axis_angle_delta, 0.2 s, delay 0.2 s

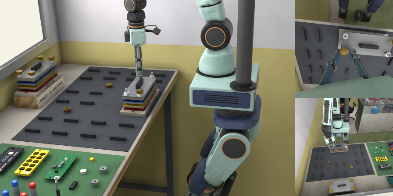R 365 -91 109, 1 0 -100, -37 93 0, 35. Base. Camera -194 1584 776, 27 -87 -41, -96 -28 -5

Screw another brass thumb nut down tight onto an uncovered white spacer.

position: 0.0 0.0 0.0; rotation: 0.00 0.00 1.00 41.3; gripper: 1.7
base: 0.0 0.0 0.0
